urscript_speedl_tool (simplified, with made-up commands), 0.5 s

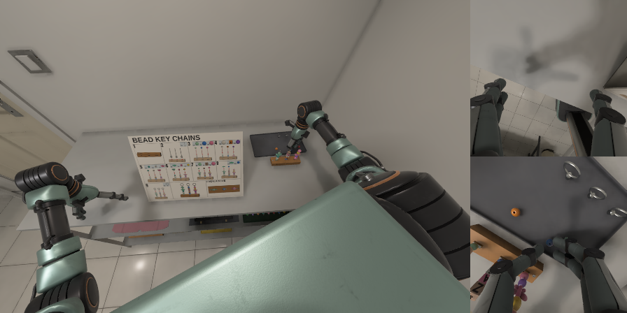R 304 646 530, 0 100 0, 71 0 70, 14, tips 0 -16 146, 12 15 147, -12 14 147. L -512 609 198, 0 100 0, 90 0 44, 126, tips 0 75 145, 12 -74 147, -12 -74 147. Base. Camera 1486, 0 81 58, 100 0 0

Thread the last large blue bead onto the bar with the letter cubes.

right: speedl(in_tool([0.001, 0.000, 0.034, 0.00, 0.00, 0.00]), a=5)
right: rq_move(229)
right: set_thumb([0.000, 0.002, 0.000])
right: set_index([0.000, 0.000, 0.000])
right: set_middle([0.000, 0.000, 0.000])
left: speedl(in_tool([0.000, 0.000, 0.000, 0.00, 0.00, 0.00]), a=5)
left: rq_move(0)
left: set_thumb([0.000, 0.000, 0.000])
left: set_index([0.000, 0.000, 0.000])
left: set_middle([0.000, 0.000, 0.000])
set_base([0.000, 0.000, 0.000])
